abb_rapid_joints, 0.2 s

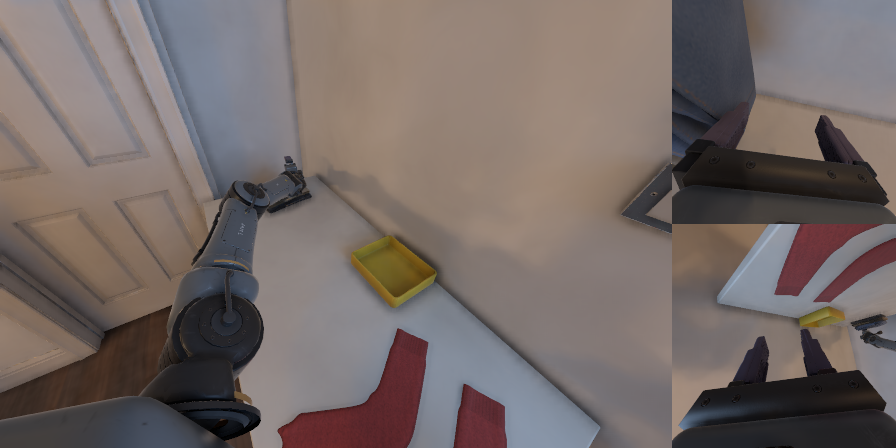R joints 87 49 -78 121 -44 3 92, 476 -4 172, 24 78 -57, -95 30 0, 46. L joints 57 96 -97 40 -10 -35 46, 129 1109 150, -13 99 -10, -2 10 100, 94. Torso joints 283. Base. Head 80 38. Camera 175 85 599, 14 78 -62, 98 -17 0
T_ROB_R: MoveAbsJ [87.3,49.1,-78.4,120.8,-43.9,3.1,92.0], vmax, fine, tool0;
T_ROB_R: g_MoveTo 46.2;
T_ROB_L: MoveAbsJ [56.8,96.1,-96.7,39.6,-10.1,-35.2,46.1], vmax, fine, tool0;
T_ROB_L: g_MoveTo 94.0;
Set_torso [282.6];
Set_base [0.0,0.0,0.0];
Set_head [80.0,38.0];

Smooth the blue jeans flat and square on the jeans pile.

T_ROB_L: MoveAbsJ [56.4,95.2,-98.0,38.7,-10.2,-34.8,47.9], vmax, fine, tool0;
